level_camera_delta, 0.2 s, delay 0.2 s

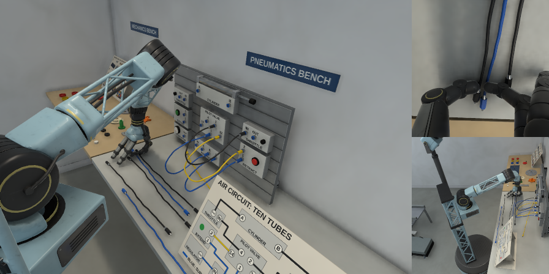R -316 762 1148, -3 100 -3, -74 -4 -67, 7, tips 0 -14 158, 30 122 160, 0 16 159, -30 125 157. Base. Camera 769, 3 49 87, 100 -5 0

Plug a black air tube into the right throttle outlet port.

R500502500500500500495t500506500i500503497m500501501r500500500 B500500500
